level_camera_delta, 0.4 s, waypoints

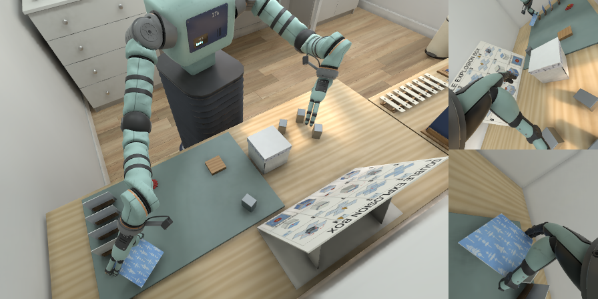R -311 671 151, -24 97 7, -46 -5 -89, 81, tips 13 -16 101, 17 94 102, 3 93 104. L 263 581 583, 0 100 1, 36 -1 93, 81, tips 13 31 89, 18 -110 89, 3 -111 91. Base. Camera 740, -5 80 60, 100 7 0

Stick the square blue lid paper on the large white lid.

R519477511t500506502i500495502m500497501 L501500500500500500499t500500500i500500500m500500500 B500500500
